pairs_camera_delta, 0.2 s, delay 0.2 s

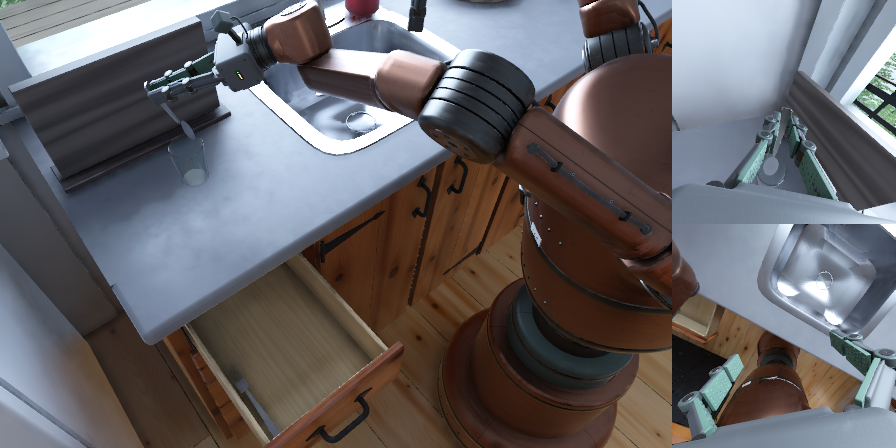R 139 -379 896, 0 62 79, 11 -78 61, 138. L -298 -230 882, -92 29 25, -9 -79 60, 15. Camera 1693, 0 -62 -79

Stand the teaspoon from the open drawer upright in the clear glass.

R: position x=+0 y=+0 z=+0 | L: position x=-6 y=-4 z=+5 rotation rx=-0.9 ry=+0.4 rz=+1.7 grip=-15
